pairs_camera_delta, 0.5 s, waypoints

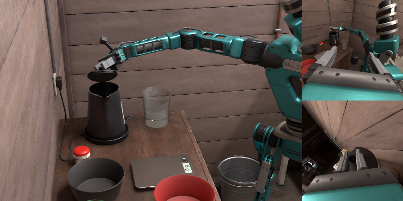R -194 -129 1747, -37 37 -85, -81 31 49, 24. L 520 -202 1357, -65 -6 75, 73 -30 61, 94. Camera 975, -1 -89 -46

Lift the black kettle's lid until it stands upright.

R: position x=-6 y=-22 z=+28 rotation rx=-12.2 ry=+4.6 rz=-14.6 grip=-4 | L: position x=+0 y=+0 z=+0
